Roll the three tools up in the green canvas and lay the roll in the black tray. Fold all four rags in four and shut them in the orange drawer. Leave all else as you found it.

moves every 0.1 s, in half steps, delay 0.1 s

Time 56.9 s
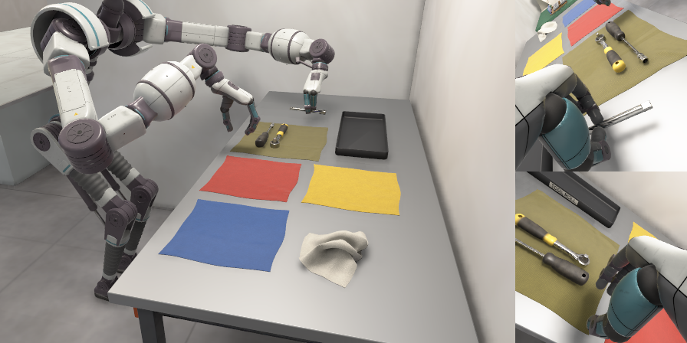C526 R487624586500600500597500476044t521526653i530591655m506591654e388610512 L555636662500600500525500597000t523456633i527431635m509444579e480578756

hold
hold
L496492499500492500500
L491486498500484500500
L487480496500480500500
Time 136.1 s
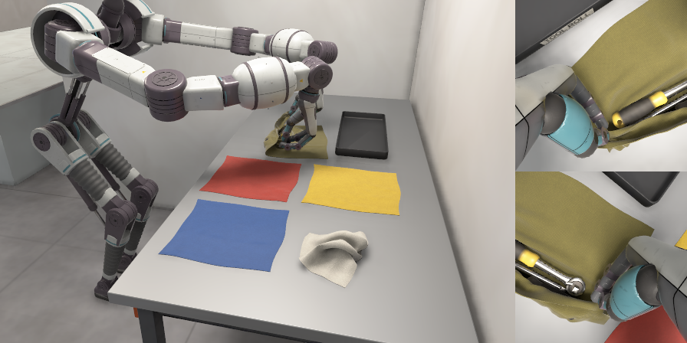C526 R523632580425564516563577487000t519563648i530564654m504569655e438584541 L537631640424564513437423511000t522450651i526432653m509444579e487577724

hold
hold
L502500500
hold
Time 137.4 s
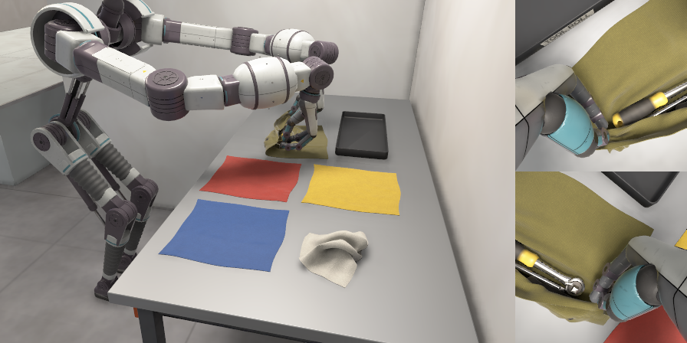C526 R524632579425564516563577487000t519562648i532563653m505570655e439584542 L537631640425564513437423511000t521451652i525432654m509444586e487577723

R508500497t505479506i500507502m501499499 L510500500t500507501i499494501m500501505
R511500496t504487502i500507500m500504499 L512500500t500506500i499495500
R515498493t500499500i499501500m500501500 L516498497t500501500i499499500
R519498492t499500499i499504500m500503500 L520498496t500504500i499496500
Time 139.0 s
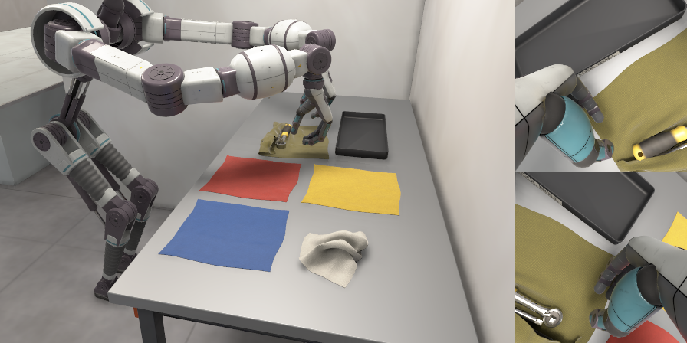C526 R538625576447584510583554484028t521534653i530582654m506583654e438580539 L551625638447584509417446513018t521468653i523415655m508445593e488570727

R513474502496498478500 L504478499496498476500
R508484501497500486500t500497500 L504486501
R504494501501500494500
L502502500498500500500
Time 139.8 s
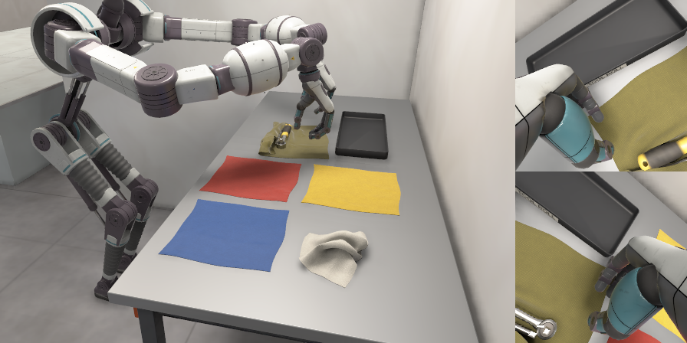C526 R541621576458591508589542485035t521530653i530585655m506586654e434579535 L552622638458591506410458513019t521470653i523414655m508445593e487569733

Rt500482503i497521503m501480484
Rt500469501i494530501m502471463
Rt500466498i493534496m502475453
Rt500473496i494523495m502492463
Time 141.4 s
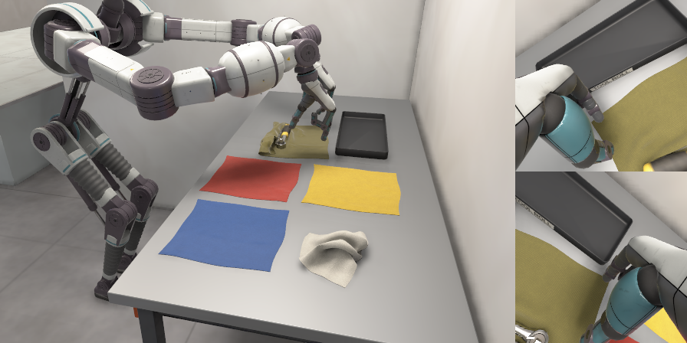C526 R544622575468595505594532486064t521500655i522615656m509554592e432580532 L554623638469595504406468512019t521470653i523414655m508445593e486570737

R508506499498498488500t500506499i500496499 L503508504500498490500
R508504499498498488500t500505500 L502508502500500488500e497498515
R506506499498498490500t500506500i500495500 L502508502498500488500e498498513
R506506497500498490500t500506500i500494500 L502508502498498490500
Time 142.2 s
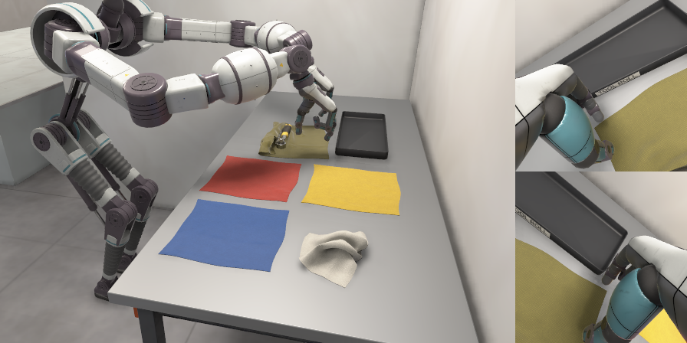C526 R548625574483598503598517489046t522513653i522605655m509554593e428584529 L556627639483599502402483510019t521470653i523414655m508445593e485571743

R504510499498498490500t500503500i500492500 L498510502500500490500
R504510499498498490500t500504500e488506490 L500512502500498490500
R502512500500498490500t500507500i500495500e485506486 L500512502498498488500
R502510498500498488500t500510500i500494500 L500512500498498488500
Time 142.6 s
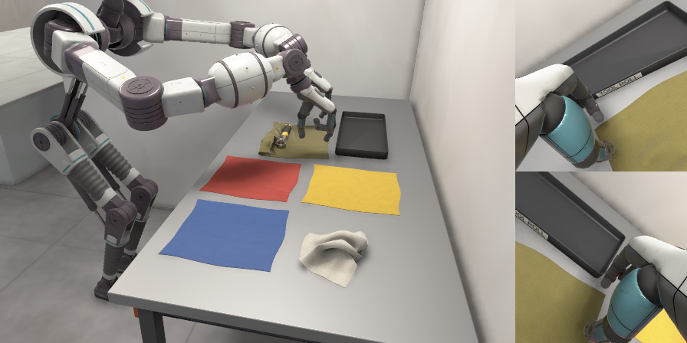C526 R549627574490600501599510490037t522518653i522597655m509554593e425586527 L557629639490600502401490509019t521470653i523414655m508445593e484573745

R502510498500498488500t500510500i501492500 L498510500498500490500
R502510500498498490500t500503500i500495500 L498510498498500490500
R502514500499498494500t500503500i500495500 L500514500
R504516499t500504499i500495499m500500499 L500516500
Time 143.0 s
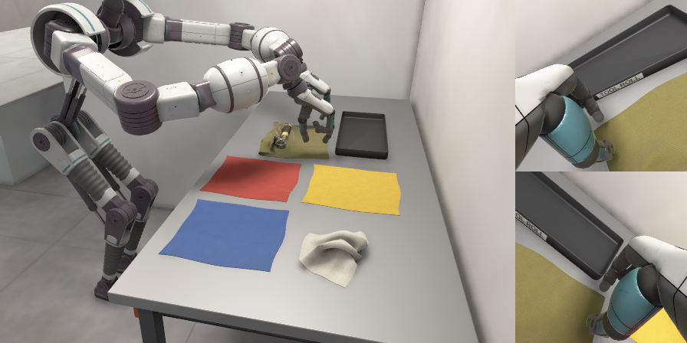C526 R550629574498600500600502492024t522527653i522590655m509554593e422588525 L557631639498600500400498509019t521470653i523414655m508445593e483575747

R504520499t501515497i502485497m500500497 L500518502e500502498
R504524499t500501500i500499500m500501500 L500518500e500500498
R502524500t500504500i500496500m500501500 L500518500
R500526500t499494501i499506501m500500502 L500520500
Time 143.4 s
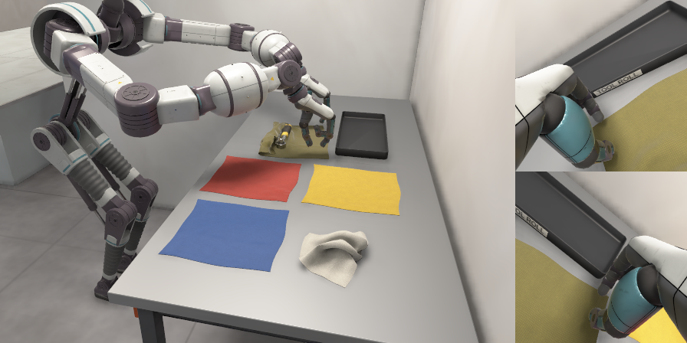C526 R551633573498600500600502492013t522534652i523582654m509554592e422589525 L557635640498600500400498509019t521470653i523414655m508445593e483576747

R500522500 L500516500
R500520500i499504501 L500514500
R500516500 L500514500
R500514500 L500514500
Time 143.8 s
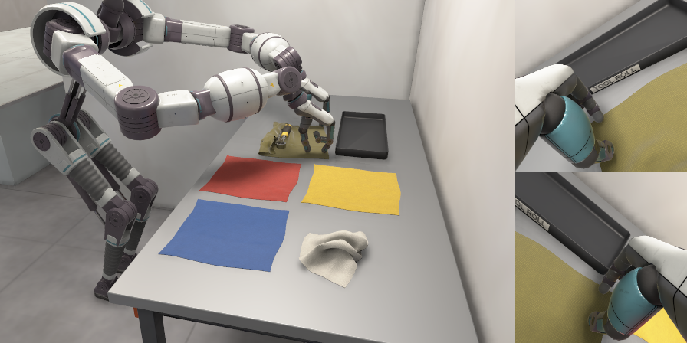C526 R551638573498600500600502492019t521531653i522586655m509554593e421592525 L557638640498600500400498509019t521470653i523414655m508445593e483578747

R500512500 L500512500
R500512500 L500512500
R500510500 L500510500
R500512500 L500512500
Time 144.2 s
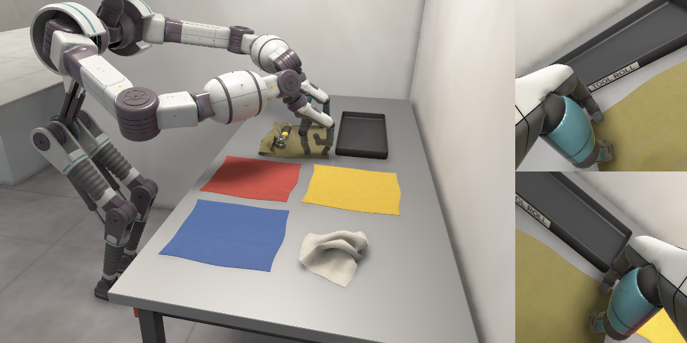C526 R551639573499600500600501492019t521530653i522586655m509554593e421593526 L557640640499600500400499509019t521470653i523415654m508445593e482579747

L500512500
Li499499500
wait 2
Rt500502500i500497499m500500499 Li500499500
Rt501506500i501494499m500500497 Lt501493499i501505499m500500499
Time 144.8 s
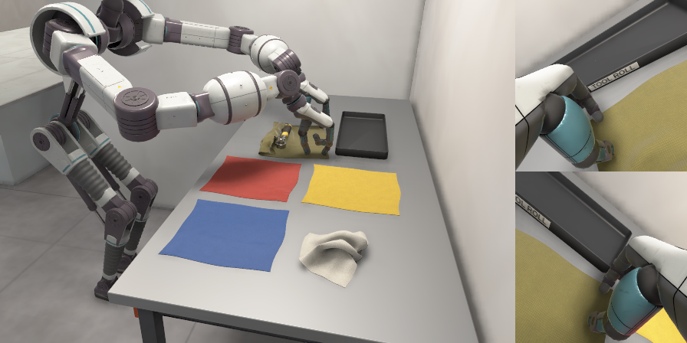C526 R551639573499600500600501492019t521530653i522586655m509554593e421593526 L557640639499600500400499509019t521470653i522414654m508445593e482579747

Rt501509498i501491498m500499496 Lt502487497i502511498m500501496
Rt501509498i502491498m500500496 Lt502481495i503518496
Rt501510498i502490498m500500496 Lt502479493i503521494m500500496
Rt500508498i501492498m500500496 Lt501486496i502513496m500500496
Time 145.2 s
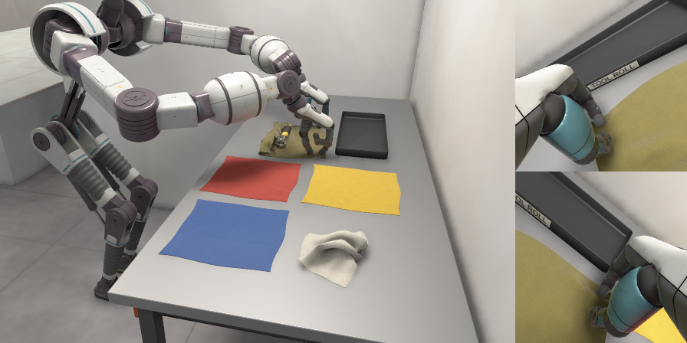C526 R551640573499600500600501492005t522540651i524576652m509554589e421593526 L557641640499600500400499509000t523454649i525428651m508446589e482579747

Rt501513497i502488497m500500496 Lt500493499i501506499m500500496
Rt500509498i501492499m500500496 L498502500t500497500i500502500m500500496
Rm500500496 Lm500500496
R500504500t500503500i500498500m500500496 Lt500500501i500500501m500500496
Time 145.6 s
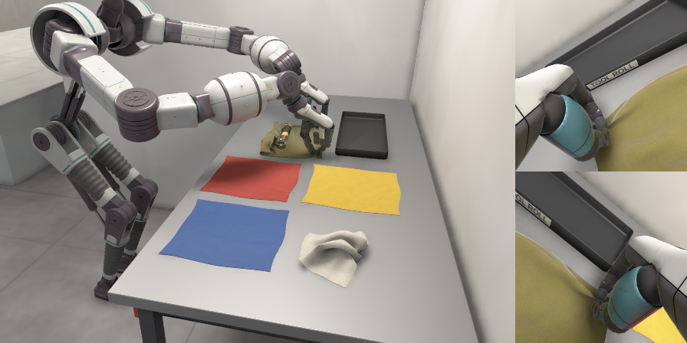C526 R551640573499600500600501492000t523548650i526568651m509554583e421593526 L557641640498600500400498509000t523450649i525432651m509446584e482579747

Rt500502500i500499500 L500504500t499501501i499499501
Rt499500500i499502501m500500501 Lt499504502i499496502m500500501
R498506498t498491503i498510504m500500513 Lt498510503i498490503m500500512
Rt498490503i498511504 L500506500t499510503i498491504
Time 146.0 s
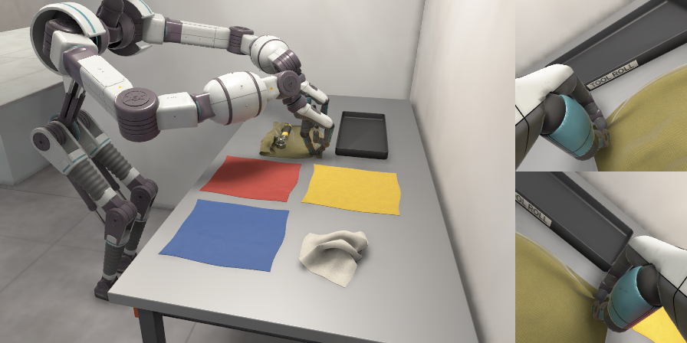C526 R550640574499600500600501492000t522547651i525568652m509554582e421593526 L556641640498600500400498509000t522452651i525431652m509446582e482579747

Rt499493502i498512503 Lt499509503i498491504
Rt500498500i498510502 Lt500506502i499492503
Rt501502500i499507502 Lt500499500i499497501
Rt501503500i500504501 Lt501492498i501502499m500500499
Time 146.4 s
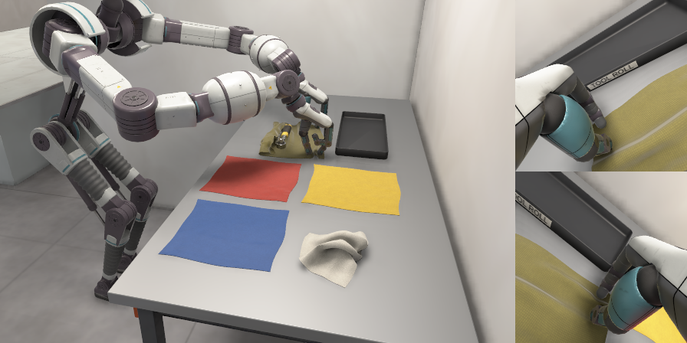C526 R550639573499600500600501492006t521539653i524576655m509554593e421593525 L556640639499600500400499509005t521462654i524427655m509446593e482579747

Rt501507499i501496499m500500498 Lt501489498i501505499m500501496
Rt501510497i501491497m500499496 Lt500494498i500503499
Rt502517495i503483495 L498510500t501490497i501509497m500500496
R498508500t502525490i504476490m500500496 Lt502481493i503519492m500500496
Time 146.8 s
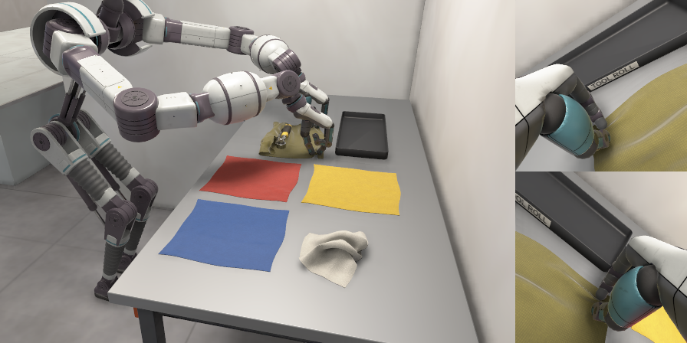C526 R550640573499600500600501492000t522548651i525569653m509554590e421593525 L557640640499600500400499509000t522452652i525431654m509447589e482579747

Rt503527488i505475488m500500496 Lt503473488i505526487m500500496
Rt503527488i505475488m500500496 L498508500i505526487m500500496
Rt503527488m500500496 Lt503474488i505526487m500500496
Rt503527488i505474488m500500496 Lt503474488m500500496
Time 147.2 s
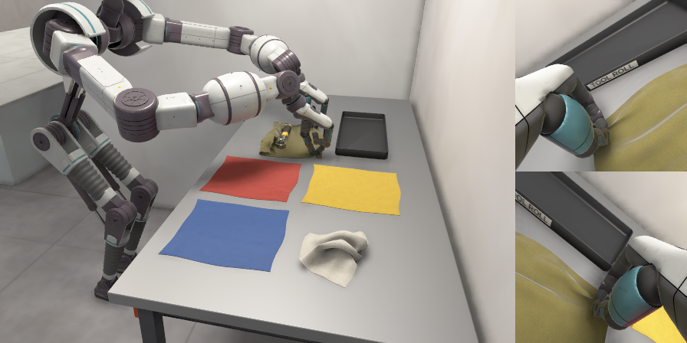C526 R550640573499600500600501492000t522549651i525568653m509553586e421593525 L556641640499600500400499509000t522449651i525433653m509446584e482579747

Rt503528488m500500496 Li505527487m500500496
Rm500500496 Lt503474488m500499497
Ri505473487m500501497 Lt503473488
Rt503529487 Li505527487m500498499
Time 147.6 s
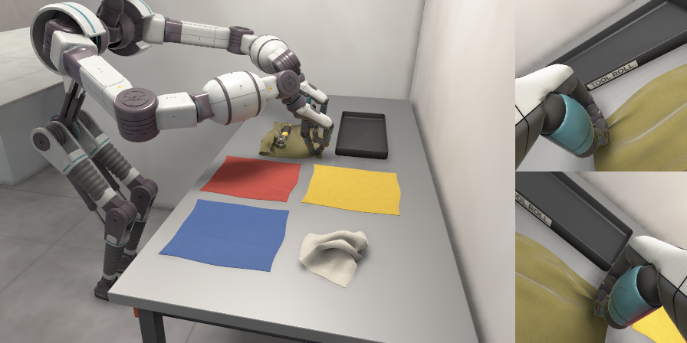C526 R550640573499600500600501492000t522550651i525568653m509554580e421593525 L556641639499600500400499509000t522449651i525433653m509446580e482579747

Rm500502499
R498500500500500500500i505472487 L498504500502500500500i505528486m500499499
R494488501500502498500m500501499 L496494499502500498500t503472487i505528486
R490476502499502496500 L494484499499500496500
R486466503499502494500 L492476501499500494500
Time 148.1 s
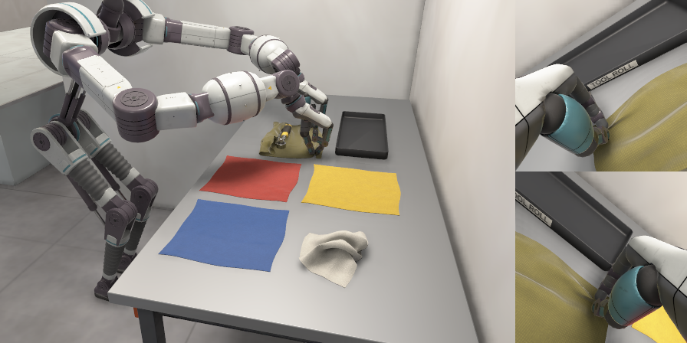C526 R549639574499600500600501491000t522549652i525568653m509556579e420593525 L556640640499600500400499509000t522449651i526433653m509444579e482579748

R482466503499500494500t503530486e485486482 L490474502499502494500e500484512
R482470503499500494500 L488476502499502494500
R484472503501502494500 L488478502499502494500
R482472503501502494500 L488482500501502496500
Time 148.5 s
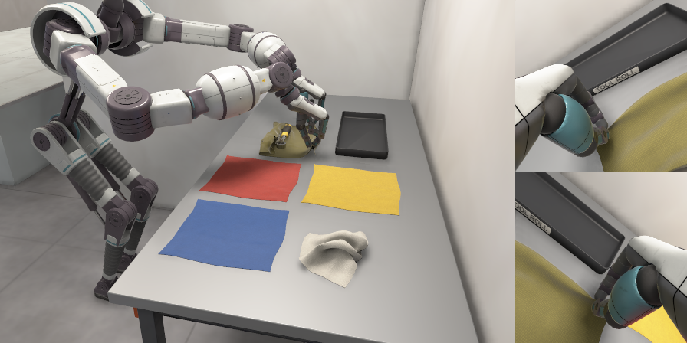C526 R546632574504600499600496491000t522549652i525568653m509556578e417591521 L554635640504600499401504510000t522449651i525433653m509444578e482577750

R480472502499502494500 L488480500501502494500
R476472504499502492500 L484480501499502492500
R472474505498504490500 L480480504498502490500
R470472505498504490500 L478480504498504490500
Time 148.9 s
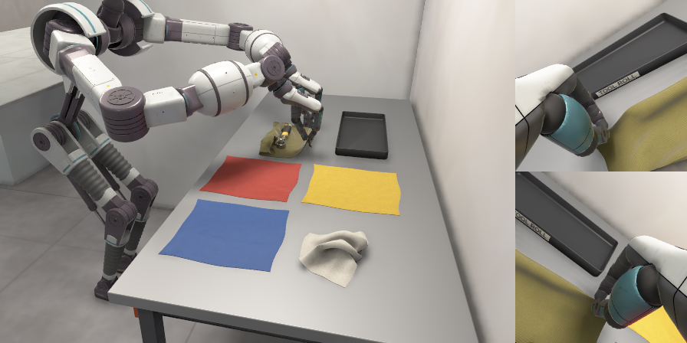C526 R543626575509600499599491489000t522550652i525568653m509556578e414590518 L551631640509600499401509511000t521446650i526435653m509444578e481576753

R469474508498502490500i506471486 L478482502498504488500
R468476504498504490500e472494479 L476484504498504490500t501504503i499496502m500502515
R467482506500504490500 L474488505500504490500t501502503i499498502
R466484504498504490500 L476490502500504490500t502501502i500500501e495494517
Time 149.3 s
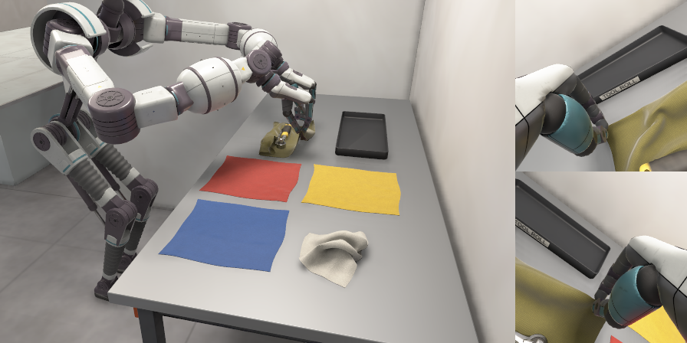C526 R537621576517599497598483487000t522550652i525568654m509556578e408590514 L547627641517599497402517513000t520447651i525434653m509445582e479576757

R464490503498504490500t504531486 L476496502498502490500i500504501e493498520
R464496505498504490500i506471485 L476496502498502490500t503488496i502512496m500499498
R474496505 L482498503499502492500t502493498i501506498m500501496
R489502504500500498500 L492500501t501496499i500503499m500501496
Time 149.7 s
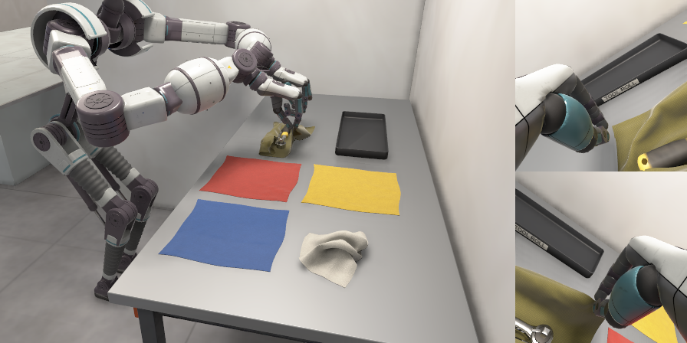C526 R530618577525597496595475484000t521550652i525568654m509556578e402591511 L542625641524597496404524515000t520449653i525434655m509446593e478575761

Lm500500496
Lt501497499i500503499m500500496
Li501503499m500500497
Lm500499498
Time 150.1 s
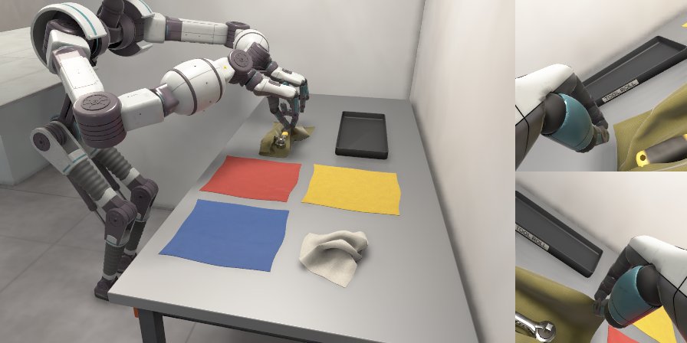C526 R528618577526597496595474484000t521550652i525567654m509556578e401591510 L541625641526597496405526516000t520449653i525433655m509446587e478576761

hold
L502502500500500502500t501498499i500502499
R502504502 L509506494501502506500t501501500i500499500m500500503
R505506503500502502500 L515508491502504510500t501504500i500498500m500500506
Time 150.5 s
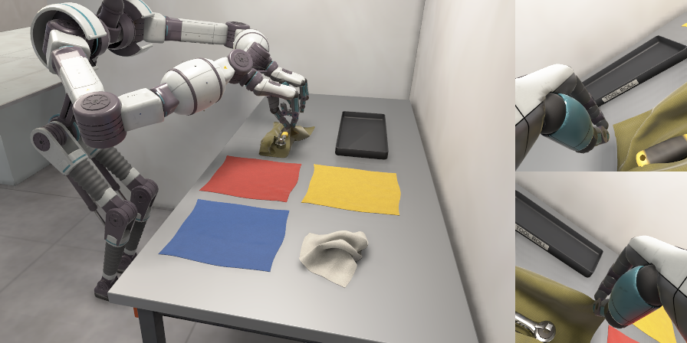C526 R528618577526597496595474484000t521550652i525567654m509556578e401591510 L541625641525597496405526516000t520449653i525433655m509445585e478576761

R505508503 L517510491503506514500t501509500i499494500m500500507
R505506503 L515510493504506513500t500505500i499497500
R503506504500502502500 L513510494502506512500t500506500i499495500
R503504504 L513510492502506512500
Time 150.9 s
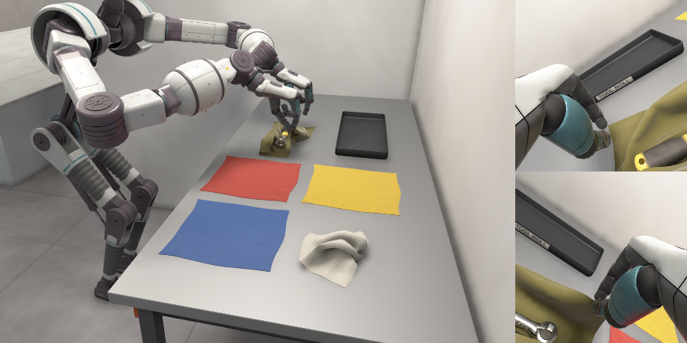C526 R529619578525597496595475483000t521550652i525567654m509556578e402592511 L544627640517599497403517520000t521456653i524428655m509445592e479575759

R503504504 L513512494502504512500t500505500i499495500
R505506503 L511512494502504512500t501502500i500498500
R504506501500502502500 L507514495503506514500t500504500i499495500
R504506501 L508512497503506514500i500497500
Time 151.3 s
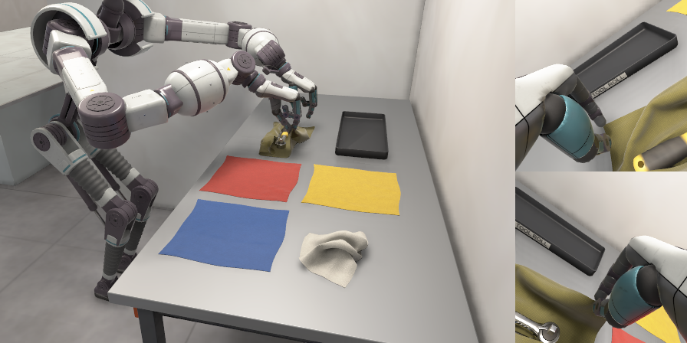C526 R530620579524597496595476483000t521550652i525568654m509556578e403592512 L546630638508600498403508523005t521460653i524424655m509445593e480575756

R503504504500502502500 L506512497502506512500t500505501i499495500e506494487
R503506504 L504514499502504510500t500507501i499493500e504494491
R503506504 L502516500t501510500i499490500
R504506501500502502500 L500518500
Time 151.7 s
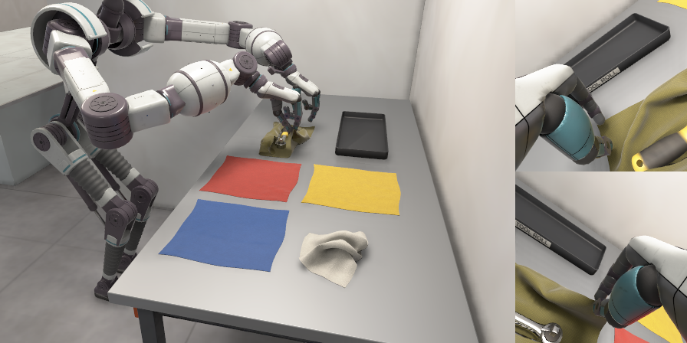C526 R530621579522597496596477481000t521550652i525568654m509556578e404593513 L547633638499600500404499527013t521465653i523418655m509445593e481574753

R505504503 L500520500t500505500
R503504504500502502500 L500520500
R503506504 L500518500
R502506502 L500516500
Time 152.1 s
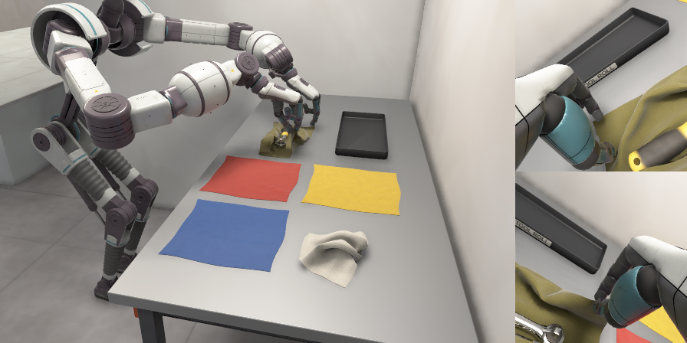C526 R531623580521598496596478480000t521550652i525568654m509556578e406594514 L547637638498600500404498527025t521473653i522411655m509445593e481576753

R502504502 L500514500
L500514500
L500512500
R500500500500500502500 L500512500
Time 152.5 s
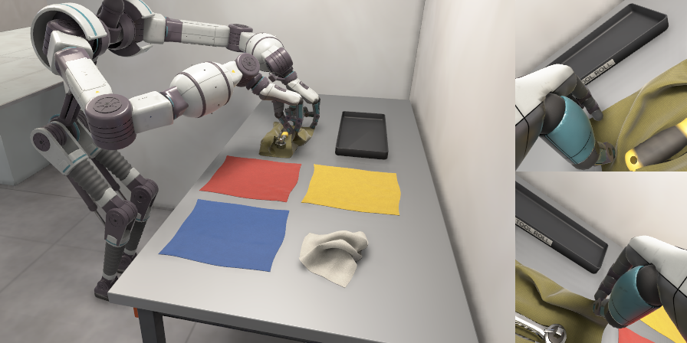C526 R531623580521598496596479480000t521550652i525568654m509556578e406594514 L547639638499600500404499527025t521474654i522411655m509445593e481578753

L500510500
L500512500
hold
Li499499500
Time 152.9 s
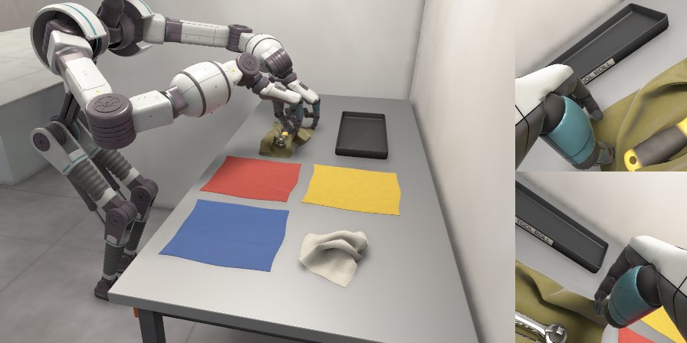C526 R531623580520598496596479480000t521550652i525568654m509556578e406594514 L547640638500600500404500527025t521474654i522411655m509445593e481578753

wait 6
R504502497 Lt500499499
Li499498500
hold
hold
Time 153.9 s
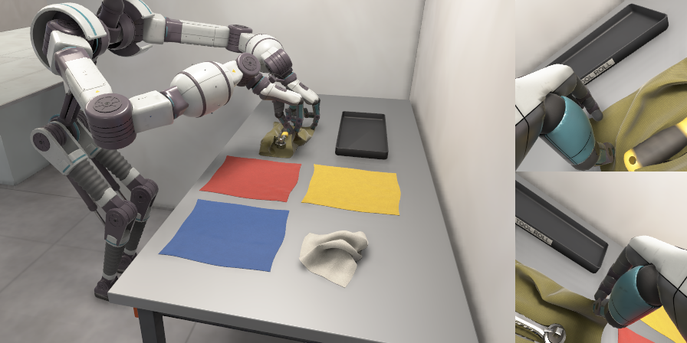C526 R531623580520598496596479480000t521550652i525568654m509556578e406594514 L547640638500600500404500527024t521473653i522411654m509445593e481578753

Lt500501501
Lt500497500i500503500m500500499
Lt501493499i501507499m500501496
Lt501488498i502512498
L498510502t501485497i502515497m500500496
L496508503t501484497i502515497m500500496
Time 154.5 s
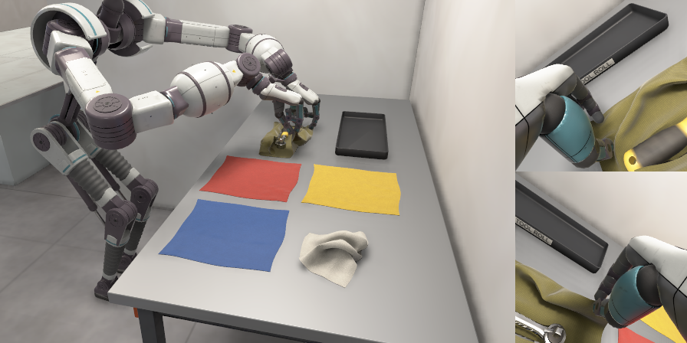C526 R532624580520598496596479480000t521550652i525568654m509556578e406594514 L547640638499600500404500527011t522464652i523420653m509446589e481578753

Li501509498m500500496
L498506500t500498500i500501501m500500496
L498504500t499502501i499497502
Lt499506502i499494503m500500501
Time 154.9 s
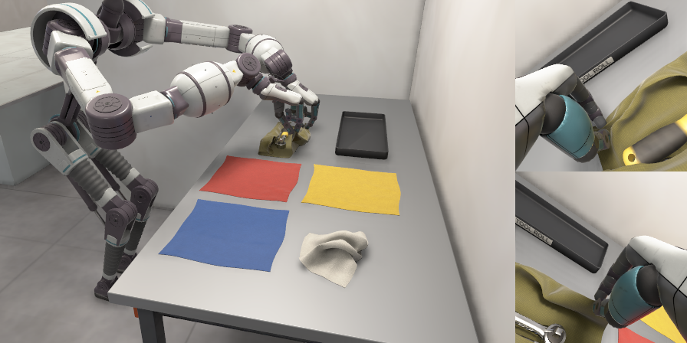C526 R532623580520598496596479480000t521550652i525568654m509556578e406594514 L547641638499600500404499527000t523453650i525431651m509446584e480579753

Lt499511503i498489503m500500506
Lt499512503i498487503m500500505
Lt499511502i498487503
Lt500508501i499489502m500500503
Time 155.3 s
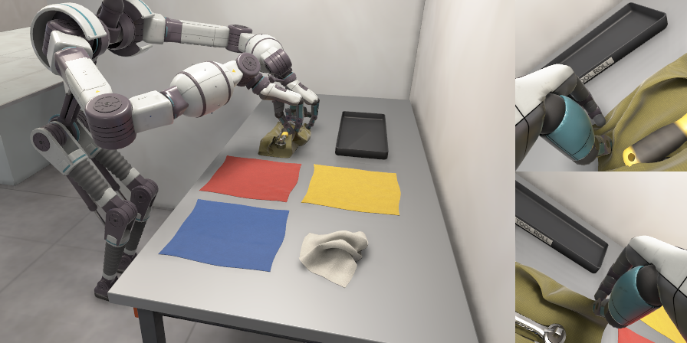C526 R531623580520598496596479480000t521550652i525568654m509556578e406594514 L547640638499600500404499527009t521464653i524422654m509446589e480578753

Lt500506500i498490501
Lt500503500m500500503
Lt500497500
L498510500t500491499i500503500
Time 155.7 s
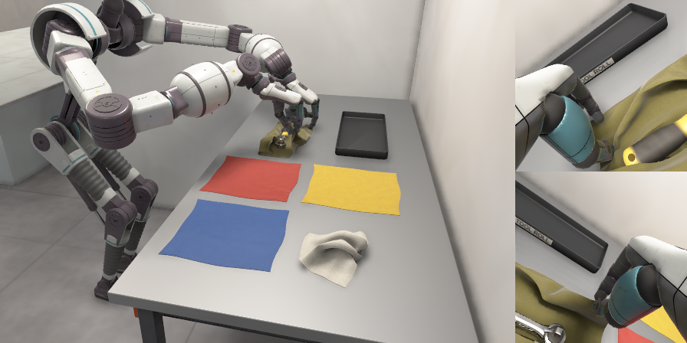C526 R531623580520598496596479480000t521550652i525568654m509556578e406594514 L547640638499600500404499527019t521471653i523415654m509446592e480578753

Lt501483497i502513498m500500497
Lt502476493i503522494m500501496
Lt502480494i503520494m500500496
L498506500t501489497i501510497m500500496
